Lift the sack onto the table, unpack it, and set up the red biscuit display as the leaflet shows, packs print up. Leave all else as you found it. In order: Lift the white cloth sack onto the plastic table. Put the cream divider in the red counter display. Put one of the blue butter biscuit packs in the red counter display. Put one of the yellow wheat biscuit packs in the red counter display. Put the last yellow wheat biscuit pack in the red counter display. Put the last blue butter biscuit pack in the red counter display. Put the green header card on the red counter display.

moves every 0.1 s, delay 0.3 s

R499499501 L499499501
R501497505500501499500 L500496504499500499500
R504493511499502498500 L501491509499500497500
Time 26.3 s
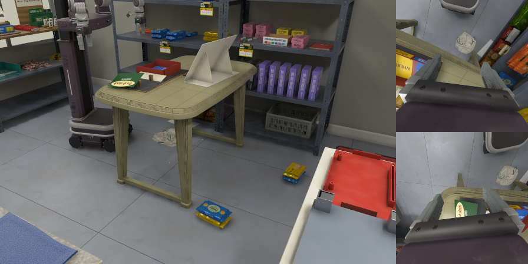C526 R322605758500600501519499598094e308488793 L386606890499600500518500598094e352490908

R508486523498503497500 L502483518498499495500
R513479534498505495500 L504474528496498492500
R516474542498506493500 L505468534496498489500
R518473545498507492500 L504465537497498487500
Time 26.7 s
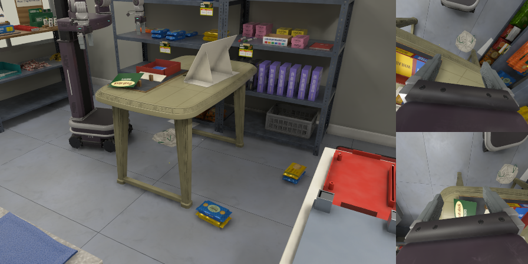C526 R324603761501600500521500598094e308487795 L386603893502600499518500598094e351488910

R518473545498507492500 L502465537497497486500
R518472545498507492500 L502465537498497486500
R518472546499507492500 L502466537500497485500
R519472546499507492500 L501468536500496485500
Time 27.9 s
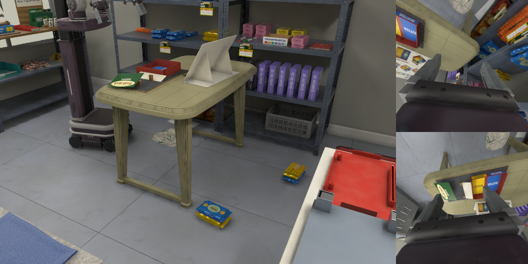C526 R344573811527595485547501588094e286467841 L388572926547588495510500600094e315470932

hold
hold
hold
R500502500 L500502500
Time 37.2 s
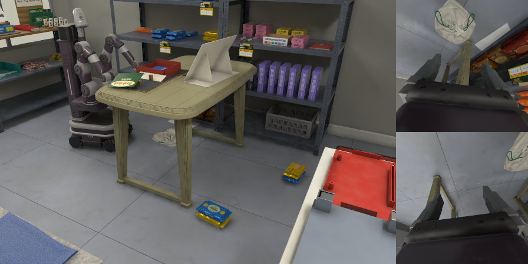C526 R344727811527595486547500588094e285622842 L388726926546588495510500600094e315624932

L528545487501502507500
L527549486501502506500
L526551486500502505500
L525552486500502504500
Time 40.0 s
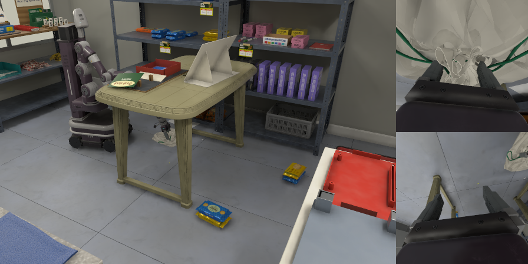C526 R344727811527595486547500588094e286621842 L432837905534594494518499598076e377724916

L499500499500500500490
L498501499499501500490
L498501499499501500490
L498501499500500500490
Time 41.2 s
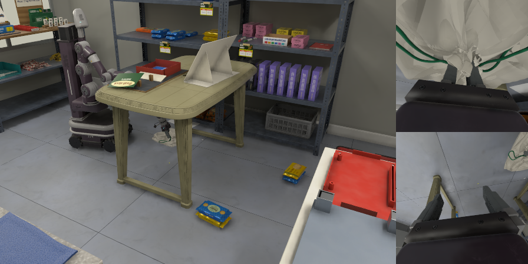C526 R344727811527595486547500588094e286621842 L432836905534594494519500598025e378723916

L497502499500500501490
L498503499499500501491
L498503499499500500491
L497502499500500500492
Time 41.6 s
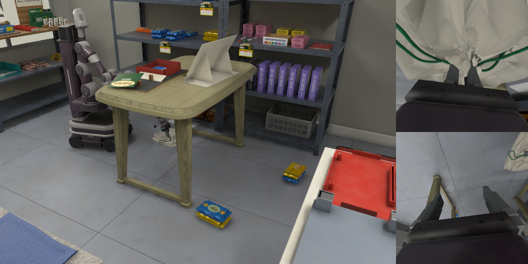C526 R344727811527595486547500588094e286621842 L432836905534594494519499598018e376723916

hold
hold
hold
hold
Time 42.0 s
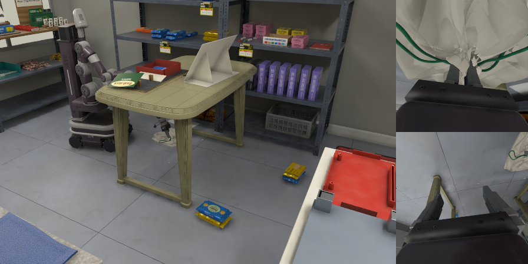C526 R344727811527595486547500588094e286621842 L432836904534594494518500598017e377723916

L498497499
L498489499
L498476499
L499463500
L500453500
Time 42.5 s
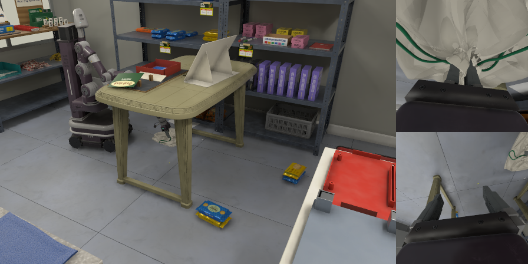C526 R344727811527595486547500588094e286621842 L432836904534594494518499598016e377723916

L499449500
L497449501500500501500
L496450502
L492454505500500502500
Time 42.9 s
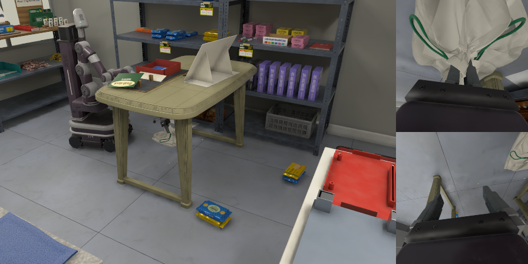C526 R344727811527595486547500588094e286621842 L432822904535594494518500598015e377708916

L488456508501499503500
L483453511
L479448513501499502500
L476445514
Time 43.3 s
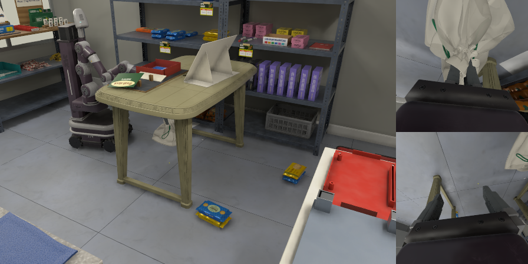C526 R344727811527595486547500588094e286621842 L430801906534594494519500598015e377686917

Re500499500 L474446514500498501500e477446510
L472447515
L472448515500498500500
L471449515500498499500
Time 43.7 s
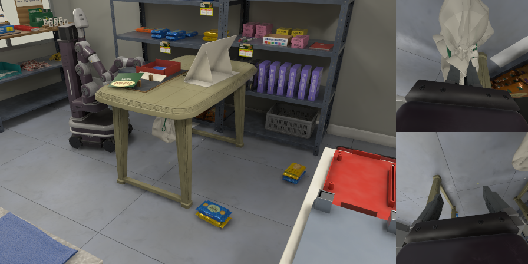C526 R344727811527595486547500588094e286621842 L422779911532595495517499599015e369665920

L469449516500498497500
L468452516499498496500
L468453515499498495500
L468455515499497494500
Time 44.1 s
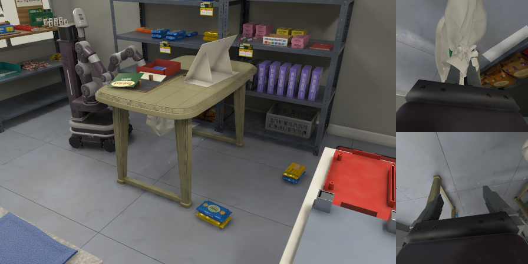C526 R344727811527595486547500588094e286621841 L409757917533594495514500599015e354643925

L469459514499497494500
L477470511500498495500
L485481508500499497500e472491504
Re498501501 L492490505500499498500e488493502
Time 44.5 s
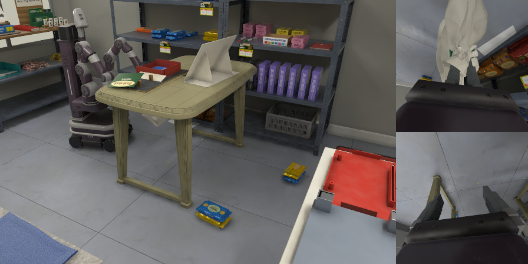C526 R344727811527595486547500588094e286621841 L396737923542591495511500599015e330629930

hold
hold
hold
L500499500
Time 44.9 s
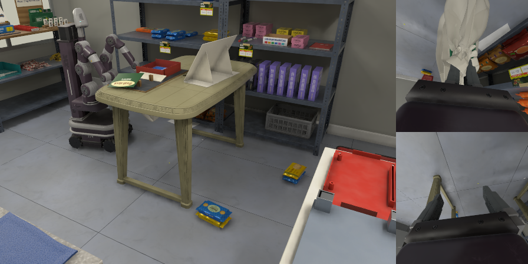C526 R344727811527595486547500588094e286621841 L388728926547588496509500600015e316624932

hold
hold
hold
hold
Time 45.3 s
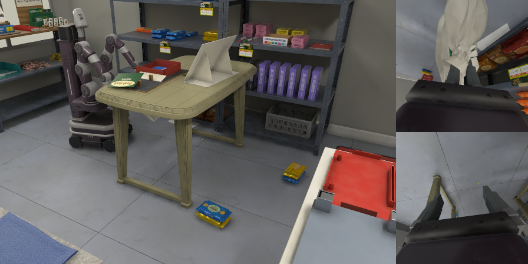C526 R344727811527595486547500588094e285622842 L388728926547588496509500600015e316624932

hold
hold
hold
hold
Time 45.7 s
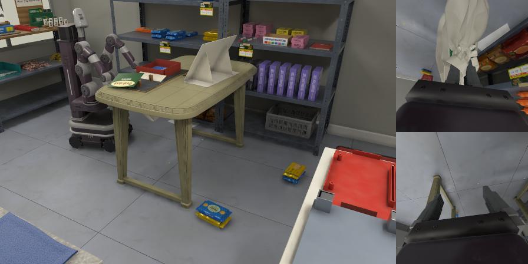C526 R344727811527595486547500588094e285622842 L388727926547588496509500600015e316624932

hold
hold
hold
hold
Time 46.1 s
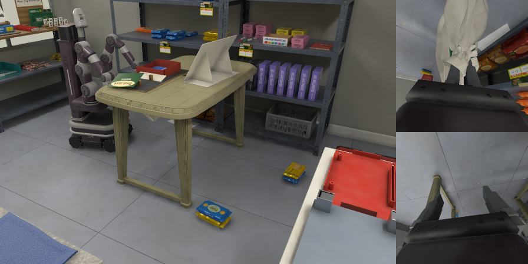C526 R344727811527595486547500588094e285622842 L388727926547588496509500600015e316624932

hold
hold
hold
hold
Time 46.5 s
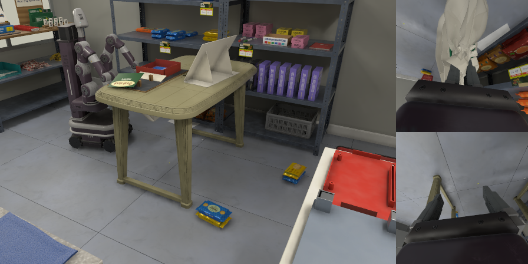C526 R344727811527595486547500588094e285622842 L388727926547588496509500600015e316624932

hold
R500499500
R500496500e500497500 L500496500e499497500
R500492500e500492500 L500491500e499492500
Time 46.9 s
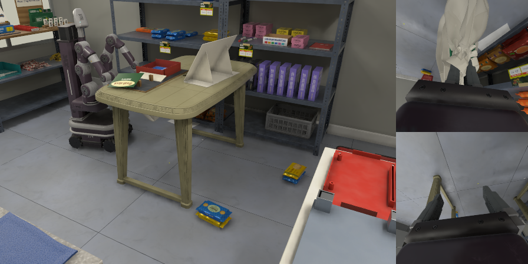C526 R344727811527595486547500588094e285622842 L388727926547588496509500600015e316624932

R500487500e501487500 L500486501e500487500
R500482500e499483500 L500483501e500483500
R500478500e497481502 L500478500e497481500
R499477500e496482502 L500476500e495481501
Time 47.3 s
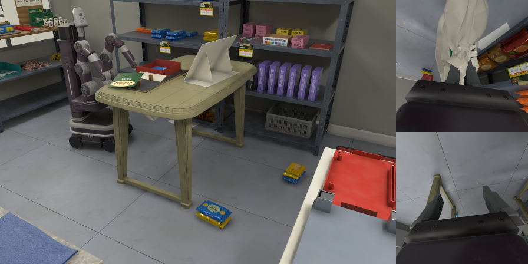C526 R344724811527595486547500588094e285620842 L388725926547588496509500600015e316622932

R499479500e497482501 L500478501e497481500
R500481500e499482500 L500480501e499482500
R500482500e501482500 L500482500e500482500
R500482500e501482499 L500482500e501482500
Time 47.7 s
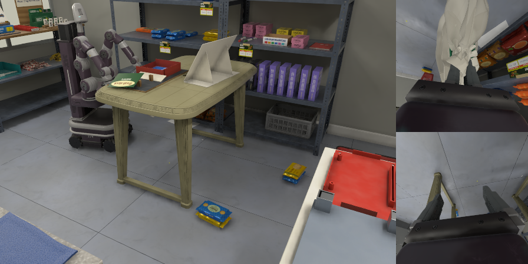C526 R344715811528595485547500588094e284612842 L388716926547588496509500600015e315614932

R500483500e501482499 L500482500e501482500
R500482500e501482500 L500482500e500482500
R500482500e500481500 L499482501e500482500
R500482501e500482500 L500481501e500482500
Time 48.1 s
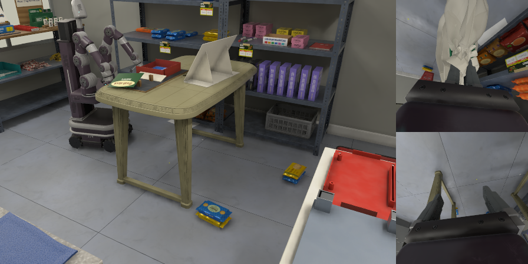C526 R344708811527595486547500588094e284605842 L388709926547588496509500600015e315606932

R500481500e499482500 L500481500e500482500
R499481500e500482500 L500481500e500482500
R499481500e500481500 L500481500e500482500
R500482500e501481499 L500482501e500482500
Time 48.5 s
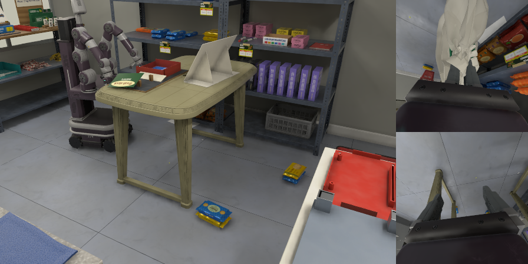C526 R344699812527595486547500588094e284597842 L388700926547588496509500600015e315598932

R500481500e500482500 L500480501e499482500
R500481500e500482500 L500480500e499481500
R500480500e500481500 L499481500e500481500
R500481500e500481500 L500481500e500481500
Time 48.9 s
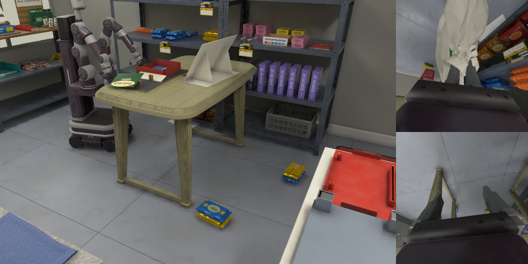C526 R344691811527595486547500588094e284588842 L388692926547588496509500600015e315590932

R500482500e500482500 L500481501e500482500
R500483500e501482500 L500482501e500482500
R500482500e500482500 L500482500e500482500
R500482500e500482500 L500482500e500482500
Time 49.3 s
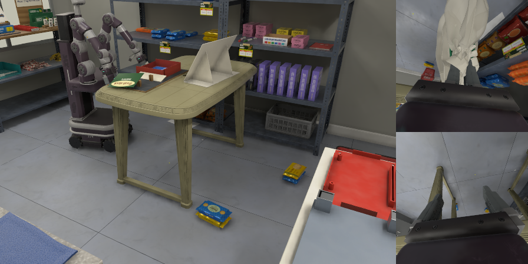C526 R344683811527595486547500588094e284580842 L388684926547588496509500600015e315582932

R500482500e500482500 L500482500e500482500
R500485500e503482499 L500485501e502483500
R500490500e505484497 L500489501e505485500
R499495500e503491498
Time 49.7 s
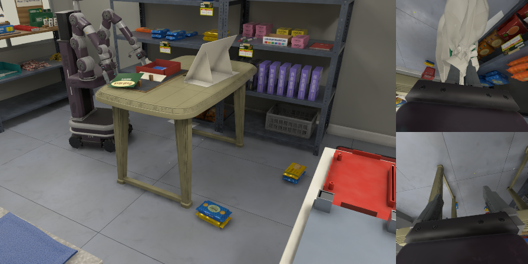C526 R344675811527595486547500588094e284573842 L388676926547588496509500600015e315574932

L499498500
hold
hold
hold
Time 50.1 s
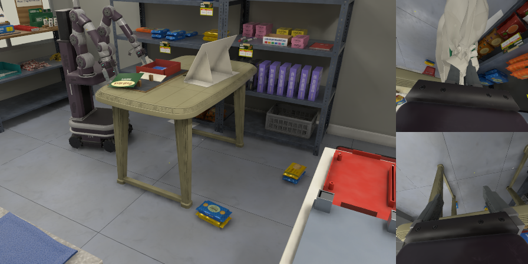C526 R344672811527595486547500588094e286566841 L388673926547588496509500600015e317568932

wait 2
R500497500 L500497501
R500493500e500494500 L500493501e499494500
R500488500e501488499 L500487500e500488500
R500484500e501483500 L500482500e500483500
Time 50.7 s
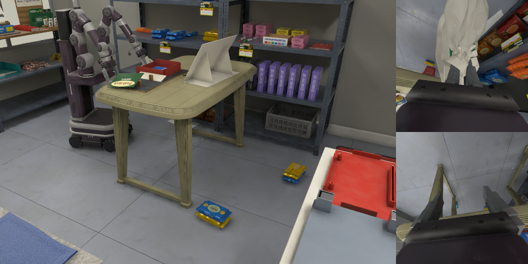C526 R344672811527595486547500588094e285566842 L388673926547588496509500600015e316568932

R500479500e498482501 L500479500e497482500
R500476500e495482502 L500476501e495481501
R499478501e497482502 L499478501e496482501
R499481500e499482500 L500480500e499482500
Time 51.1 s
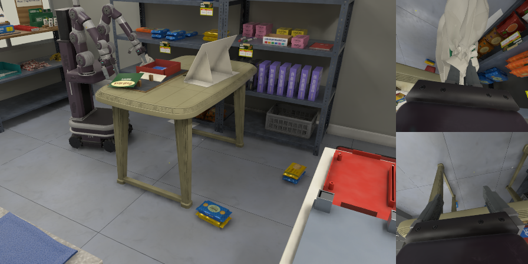C526 R344667811527595486547500588094e285562842 L388668926547588496509500600015e316564932

R500483500e501482500 L500482500e501482500
R500483500e501482499 L500483500e501482500
R500482500e501482500 L500482501e501482500
R500482500e500482500 L500481501e500482500
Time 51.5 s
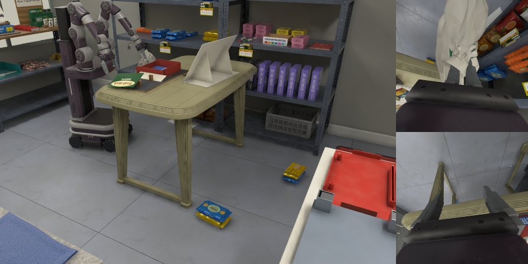C526 R344658811527595486547500588094e284554842 L388658926547588496509500600015e315556932

R500481500e500482500 L500481500e499482500
R500481500e500482500 L500482500e500482500
R500482500e500482500 L500482500e500482500
R500481500e500482500 L500481501e499482500
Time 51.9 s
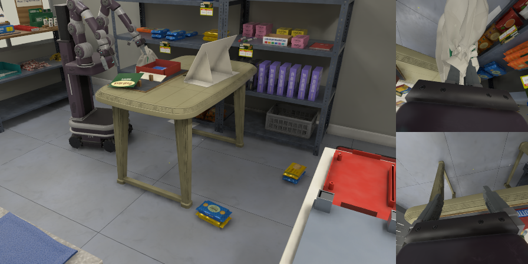C526 R344650811527595486547500588094e284546842 L388650926547588496509500600015e315548932

R499482500e500482500 L499481501e499482500
R499482500e500482500 L499481500e499482500
R500481500e500482500 L500481500e500482500
R500482500e500482500 L500481500e501482500
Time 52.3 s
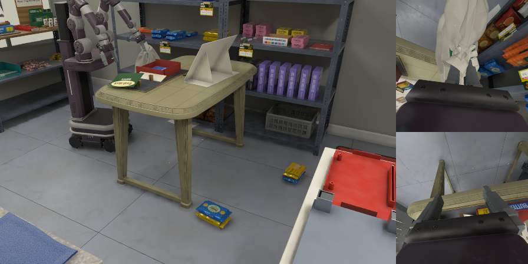C526 R344642811527595486547500588094e284538842 L388643926547588496509500600015e315540932

R500481500e500482500 L500481501e500482500
R500482500e500482500 L500482501e500483500
R500482500e500482500 L500482500e500483500
R500482500e500482500 L500482500e500483500
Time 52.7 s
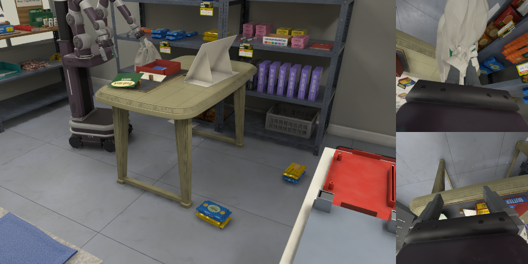C526 R344634811527595486547500588094e284530842 L388635926547588496509500600015e315532932

R499482500e500482500 L500481500e499482500
R499483500e500482500 L499482501e500482500
R500482500e500482500 L499482501e501482500
R500483500e501482499 L500483500e502482500
